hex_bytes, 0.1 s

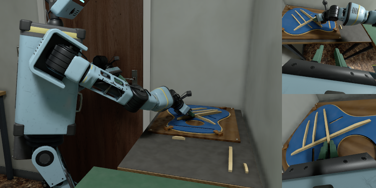R 290 464 1402, 67 58 45, 42 20 -88, 8. L -100 299 1462, 69 58 -42, -52 1 -85, 36. Base. Camera 1360, 0 24 97, 100 0 0

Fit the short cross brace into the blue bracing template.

7FF7FB8097DC7EA7D9FFF800800800800800800ABE800800800
